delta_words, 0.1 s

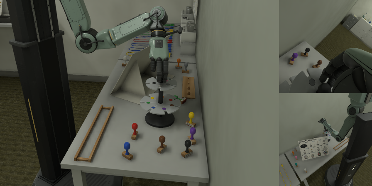R 96 502 1089, 0 100 0, -7 0 -100, 34, tips 18 30 148, 31 83 150, 7 84 150, -13 51 68. Base. Camera 728, 0 47 88, 100 0 0

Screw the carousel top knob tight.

R right 0 ccw 6 open 1t500499500i500501500m500500500r500499505 B500500500
